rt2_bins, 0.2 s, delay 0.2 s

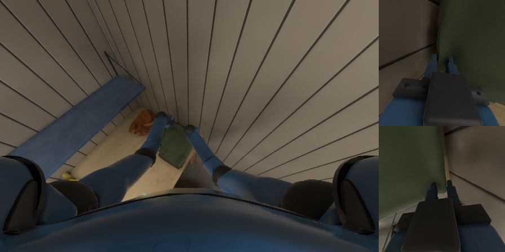R 550 -49 59, 34 -21 -91, 79 -46 41, 26. L 653 133 59, 35 -21 -91, -79 46 -41, 26. Base. Head 0 58. Camera 95 1 919, 53 0 -85, 0 -100 0

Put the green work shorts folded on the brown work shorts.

0 126 129 139 129 128 128 173 126 129 140 127 129 128 174 128 128 128 128 128
